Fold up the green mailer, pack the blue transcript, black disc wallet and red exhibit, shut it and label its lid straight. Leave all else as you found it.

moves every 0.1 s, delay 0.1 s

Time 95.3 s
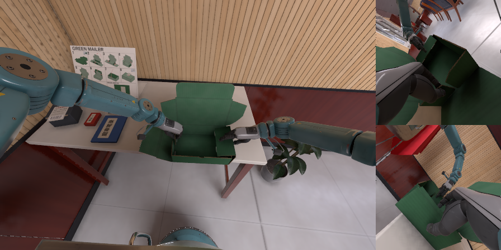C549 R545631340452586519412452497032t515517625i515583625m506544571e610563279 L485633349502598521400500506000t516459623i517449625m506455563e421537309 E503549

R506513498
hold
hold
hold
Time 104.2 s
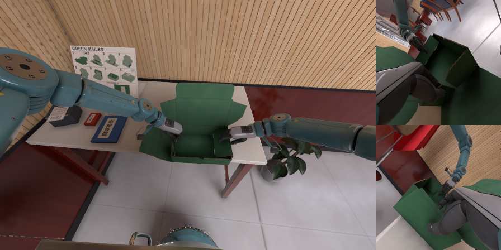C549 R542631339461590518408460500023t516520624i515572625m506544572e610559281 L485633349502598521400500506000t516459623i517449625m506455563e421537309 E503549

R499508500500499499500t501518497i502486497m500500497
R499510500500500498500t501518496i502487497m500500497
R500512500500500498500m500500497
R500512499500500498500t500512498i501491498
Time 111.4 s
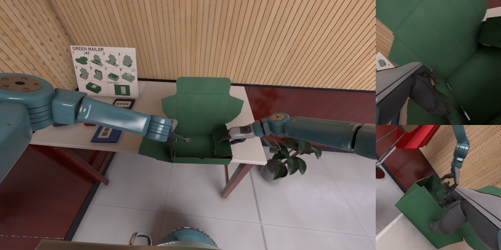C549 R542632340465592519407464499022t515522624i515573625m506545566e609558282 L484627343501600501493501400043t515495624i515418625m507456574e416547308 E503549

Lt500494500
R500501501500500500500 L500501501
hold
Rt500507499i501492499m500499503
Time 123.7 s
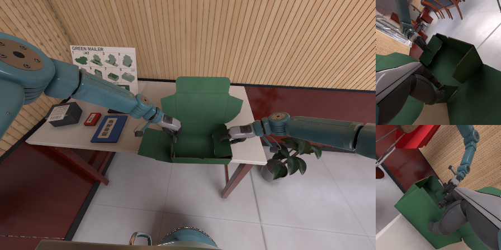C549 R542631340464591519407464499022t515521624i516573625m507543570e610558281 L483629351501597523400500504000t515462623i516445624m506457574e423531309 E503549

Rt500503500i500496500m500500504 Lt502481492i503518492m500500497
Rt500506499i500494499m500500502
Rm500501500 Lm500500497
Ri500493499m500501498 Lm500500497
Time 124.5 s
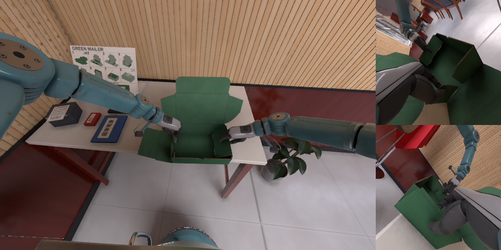C549 R542631340464591519407464499020t515522624i515571625m507544567e610558281 L483629351501597523400500504000t516459622i517447624m507456566e423531309 E503549

Rt500502500i501498500 Lm500500497
Rt500501500m500500501
Ri500499499m500500502
Rt500501500m500500503 Lm500499498
Ri500499500
Rt500502500i500497500m500500502
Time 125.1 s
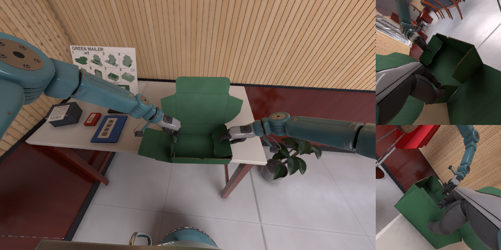C549 R542631340464591519407464499022t515522624i515573625m507544569e610558281 L483629351501597523400500504000t516459622i517447624m507456563e423531309 E503549

Rt500506499i501493499m499500500
Rm500500498 L501501498
Rt500504500i501495500m500500497 L501503496
Rt500502500i500497500 L501504495
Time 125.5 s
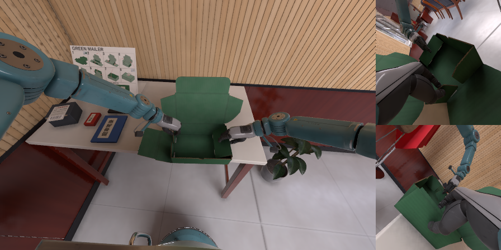C549 R542631340464591519407464499020t515522624i515572625m506544570e610558281 L483629350501597523400500504000t516459622i517447624m507455563e423531309 E503549

Rt500501500i500498500m500500499 L501506494
Ri500499500m500500501 L501506495
Rt500501500m500500502 L501505496
Rt500501500m500500503 L501504497
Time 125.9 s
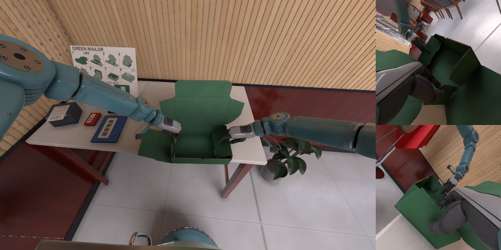C549 R542631340464591519407464499021t515522624i515572625m506544568e610558281 L484631348501597523400500504000t516459622i517447624m507455563e423532309 E503549

Ri500499500m500500503
hold
Rt500501500
Rt500501500m500500501
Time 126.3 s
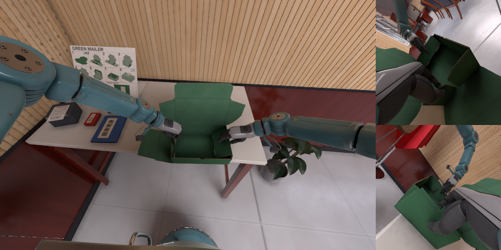C549 R542631340464591519407464499022t515522624i515572626m506544571e610558281 L484632348501597523400500504000t516459622i517447624m507455563e422532309 E503549

R500503500500499501500t500501500i500499500m500500501
R500506500500498502500t500499500i500501500m500500499
R500508499500497501500
R500510499500497501500
R501510499500498502500 L500501500
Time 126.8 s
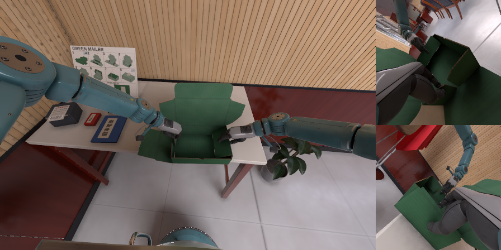C549 R542631340462591519408462496025t515520624i515574626m506545569e608560282 L484632348501597523400500504000t516459622i517447624m507455563e423532309 E503549

R503509499499499502500t500498500i500502500
R504510498499499502500t500498500i500503500m500499502
R505510499499500502500t500498500i500503500m500499502
R506510499499500502500t500497500i500503500
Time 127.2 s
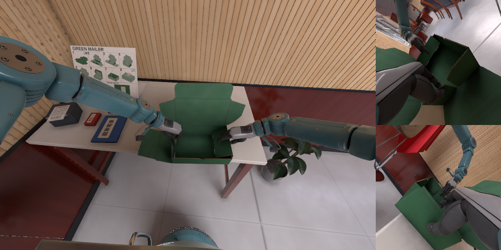C549 R542632340459589518409459494028t515518624i515576626m506545568e608561282 L484632348501597523400500504000t516459622i517447624m507455563e423532310 E503549

R507511499499500503500t500499500i501502500
R507511499m500497502
R508511498499500502500t501502500i501499500m500496507
R509511498499500502500t501506499i501493499m500497505
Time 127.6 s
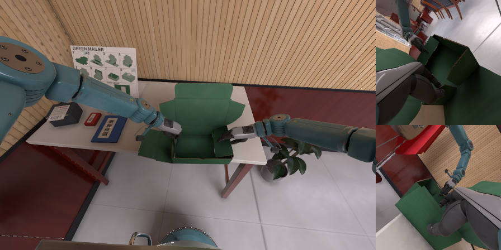C549 R543631340456588518410456494033t514516624i515581626m506547569e608562281 L484632348501597523400500504000t516459622i517447624m507455563e423532310 E503549

R510512499t501508499i501491499m500498502
R509513499499500501500m500499499
Rt500503500m500499499
Rm500498499
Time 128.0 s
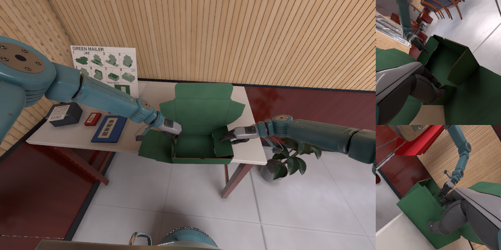C549 R545632340454587518411454494026t516523624i515582625m506546570e609563281 L484632348501597523400500504000t516459622i517447624m507455563e423532310 E503549

hold
hold
hold
R504507499499500501500m500499500
R504505499500499504500
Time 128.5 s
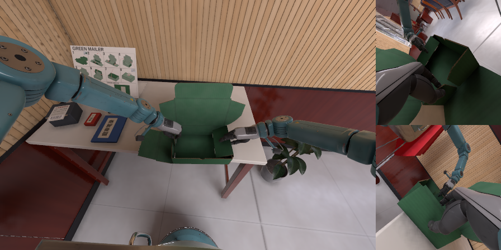C549 R545632340453586518412453494025t516524624i515582625m506545568e608564281 L484632348501597523400500504000t516459622i517447624m507455563e423532310 E503549

R502502500500499505500
R501499500500499505500
R500497501500499506500
R501496502500499506500t500502500i501492500
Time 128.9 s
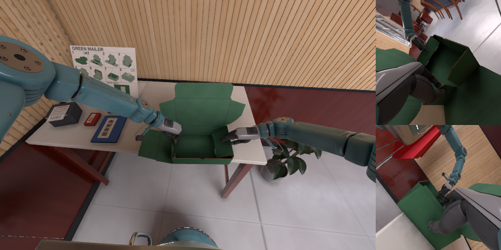C549 R545631339447583517415448492023t516524624i515578625m506544568e607566280 L484632348501597523400500504000t516459622i517447624m507455563e422532309 E503549

R500496502500499505500t500503500i500493500
R499496501500499504500i500493500
R499497501500499503500t500504499i500494499
Rt500506499i500494499m500500499
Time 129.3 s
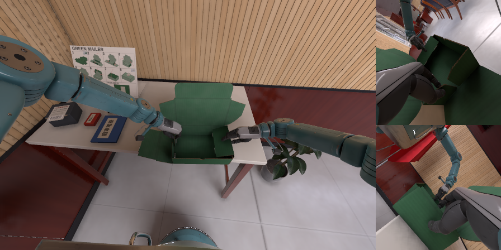C549 R545629340440578516420441491020t516523624i515572625m506544568e606568280 L484632348501597523400500504000t516459622i517447624m507455563e422532309 E503549

Rm500500498
Rt499505500i500498500
Rt499504500
Rt499503500i500499500m500500501
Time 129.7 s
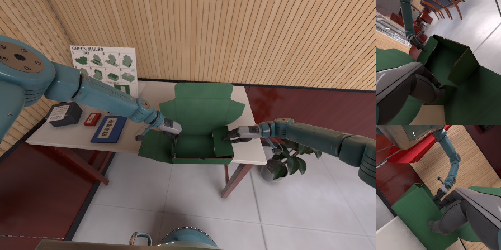C549 R545629340440578516420440491019t516524624i515571625m506544567e606568280 L484632348501597523400500504000t516459622i517447624m507455563e422532309 E503549

Rt500502499i501499500m500500502
Rm500499503
Ri500499500
Rt499502500m500500503
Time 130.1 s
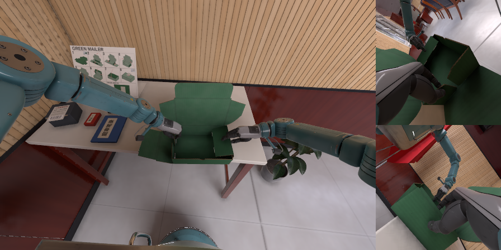C549 R544629340440578516420440491020t515523624i515572625m506544569e606568280 L484632348501597523400500504000t516459622i517447624m507455563e422532309 E503549

R501499500t499501500
R502497500i500499500
R503496500m500500501 Li503517492
R504497500i500499500m500500501
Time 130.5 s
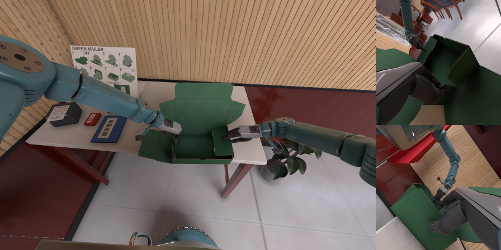C549 R545628340440578516420440491021t515523624i515573626m506544571e607567280 L484632348501597523400500504000t516459622i517447624m507455563e422532309 E503549

R505498500
R506499500m500500501
hold
hold
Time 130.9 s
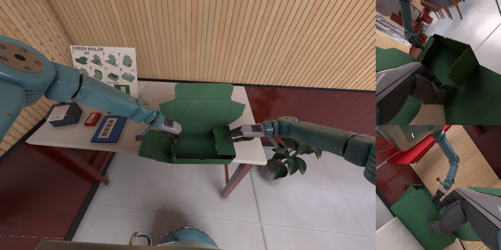C549 R547627340440578516420440491020t515524624i515573626m506543572e607567280 L484632348501597523400500504000t517459623i519447624m507455563e422532309 E503549

Rt500496500i500501500m500500502
hold
hold
hold
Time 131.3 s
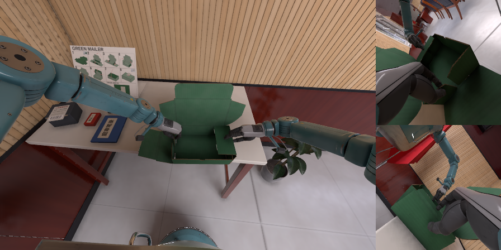C549 R547627340440578516420440491023t514521624i515574626m506543574e607567280 L484632348501597523400500504000t517459623i519447624m507455563e422532309 E503549

R500500500 L500500500
Rt501500500
Ri501499499
hold
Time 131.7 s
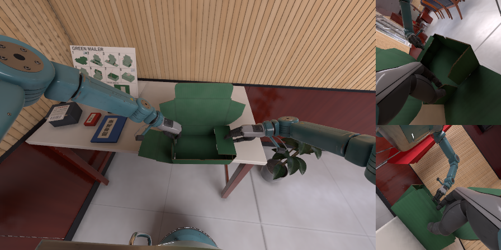C549 R547627340439578516420440491024t515520624i515575626m506543574e607567279 L484631348501597523400500504000t517459623i519447624m507455563e422532309 E503549

hold
R500501501 L500503500
R499501501499501499500 L500504500t502483493
hold
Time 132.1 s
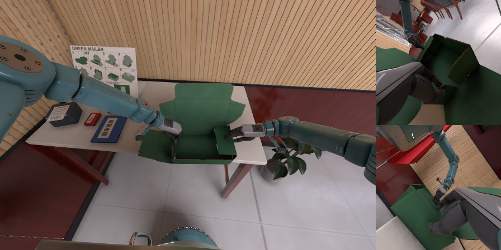C549 R547627340440578516420440491024t515520624i516574625m506543574e607567280 L484632348501597523400500504000t517459623i519447624m507455563e422532309 E503549

hold
Ri500499501
Ri499499501
Rt500496500i499503501
R498502500500499501500t500492500i499508500
